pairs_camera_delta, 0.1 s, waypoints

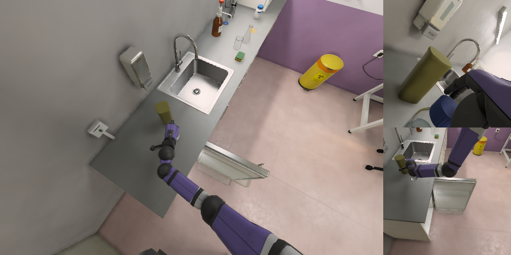R -127 19 846, 1 4 100, 4 -100 4, 67, tips 15 6 122, 24 89 123, 6 89 123, -9 31 79, -19 32 71. Base. Camera 1852, 0 -38 -92

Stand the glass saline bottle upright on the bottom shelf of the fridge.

position x=+0 y=-1 z=+0 rotation rx=-0.3 ry=+0.1 rz=+0.6 grip=-27 thumb thumb_x=+0 thumb_y=+12 thumb_z=+0 index index_x=+0 index_y=-17 index_z=+0 middle middle_x=+0 middle_y=-16 middle_z=+0 ring ring_x=+0 ring_y=+0 ring_z=+0 little little_x=+0 little_y=+0 little_z=+0 | base forward=+0 left=+0 turn_left=+0.0
